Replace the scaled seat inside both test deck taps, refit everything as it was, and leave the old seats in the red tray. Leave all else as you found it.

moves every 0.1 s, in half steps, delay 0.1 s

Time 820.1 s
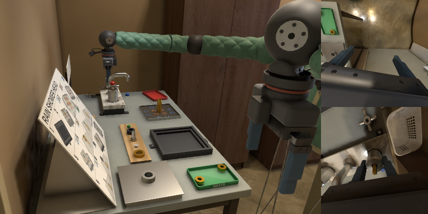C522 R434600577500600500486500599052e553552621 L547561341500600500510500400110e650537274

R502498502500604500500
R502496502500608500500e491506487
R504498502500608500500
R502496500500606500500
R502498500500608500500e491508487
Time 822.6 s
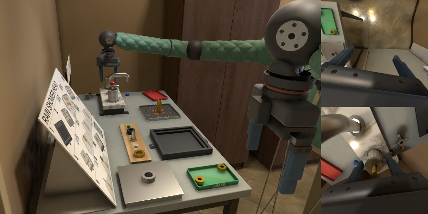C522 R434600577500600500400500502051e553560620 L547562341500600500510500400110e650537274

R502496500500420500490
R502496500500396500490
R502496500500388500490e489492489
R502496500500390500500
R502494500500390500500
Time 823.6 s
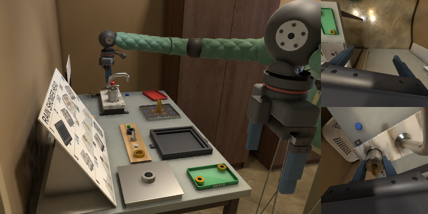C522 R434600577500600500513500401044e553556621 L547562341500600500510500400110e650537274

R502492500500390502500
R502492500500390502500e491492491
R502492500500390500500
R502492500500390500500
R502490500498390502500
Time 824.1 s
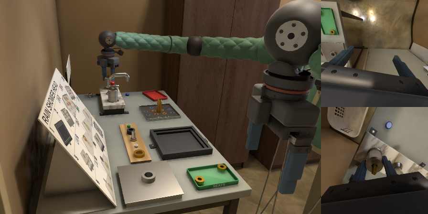C522 R434600577500600500592500460044e553554621 L547561341500600500510500400110e650537274

R502490500498392500500e491492489
R502490500500394500500
R502490500500394500500
R502490500500390500500
R502488500500388500500e489498487
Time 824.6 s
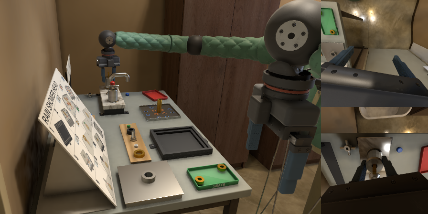C522 R434600577500600500581500558044e553553621 L547561341500600500510500400110e650537274

R502488500500392500500e487492487
R502494500500428500500
hold
R502498502
R502498502498500500500
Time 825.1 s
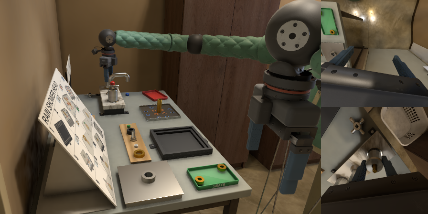C522 R434599577500600500521500598044e553551621 L547562341500600500510500400110e650537274

hold
R504496500
R504486500
R502472500
R502452500
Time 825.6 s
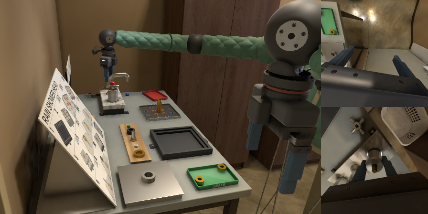C522 R434598577500600499521501598044e554551622 L547562341500600500510500400110e650537274

R502434500
R502426500
R502422500e483472483
R498430494500516500500e479472479
R493442484500536500500e476480472
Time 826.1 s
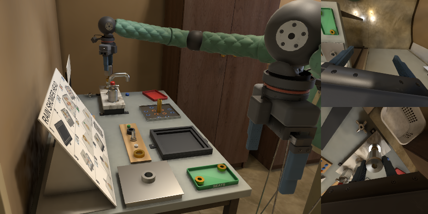C522 R434584577500600499521501598044e552545621 L547562341500600500510500400110e650537274

R486464467502546500500e463490459
R477482448500548500500e455498449
R469502428500548500500e448504436
R461516417500546500500e443506426
R460528411500546500500
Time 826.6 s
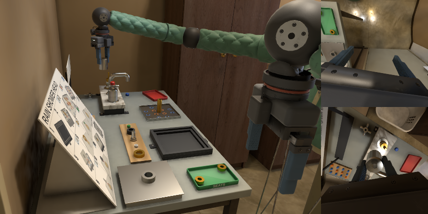C522 R429574565500600500558500582044e545542612 L547561341500600500510500400110e650537274

R462538413500548500500
R465556423500548502500
R472572438500546502500
R481582461500546500500
R490586475500546500500e481538459
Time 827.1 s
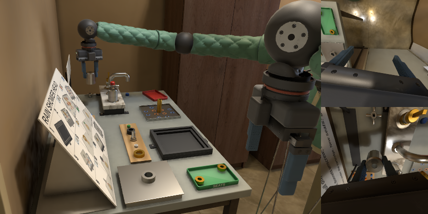C522 R418588543500600500588500548044e534548595 L547562340500600500510500400110e650537274

R497582490500532502500
R502574498
R504560502
R502544502
R502526500
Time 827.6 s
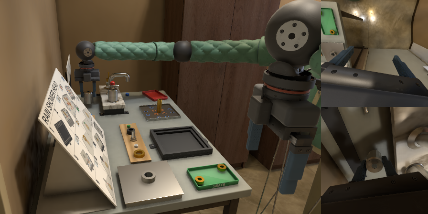C522 R417610539500600500596500527044e533558592 L547561341500600500510500400110e651537274

R502516500
R502506502
hold
hold
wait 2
R502498502
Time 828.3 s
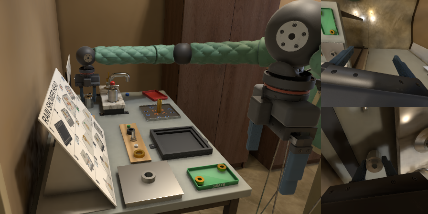C522 R417615539500600500596500527044e533560591 L547562340500600500510500400110e650537274

R502500504
hold
hold
R502500502500500500516
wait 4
R504486502
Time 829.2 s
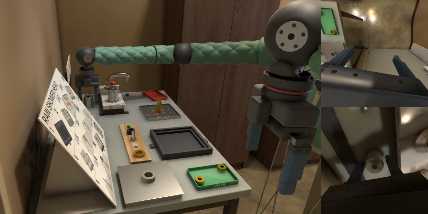C522 R416615539500600500596500527060e533560591 L547562341500600500510500400110e650537274

R504472502
R502450502
R502432502500500500484e487470483
R505412508500490500500e489458489
R509402515498478500500
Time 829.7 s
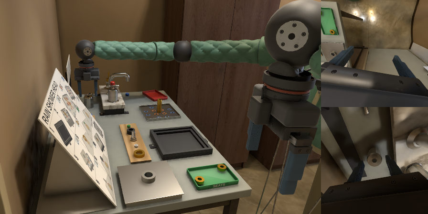C522 R417605539500600500596500527056e533556592 L547562340500600500510500400110e651537274

R516398529498472500500
R523400544500470500500
R528414558500472500500
R533428568500472500500
R537450575500470500500e525478540
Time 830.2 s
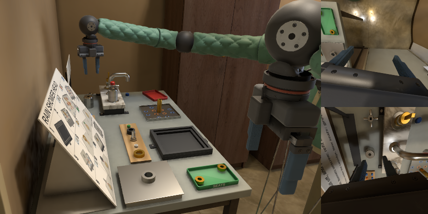C522 R421580548500600500587500550044e536545599 L547562341500600500510500400110e650537274

R537472573500470500500
R535492573500472500500
R535510573500472500500
R530526564500470500500
R526538556500470500500
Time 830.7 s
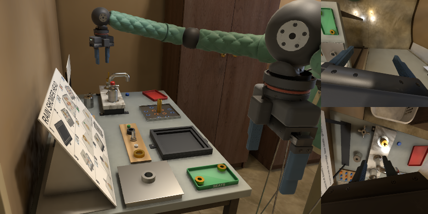C522 R430574568499600500570500572044e547543614 L547561340500600500510500400110e650537274

R520548535500472498500
R513552521500472498500e504520502
R507556511500480500500e498518498
R504556504
R502554500
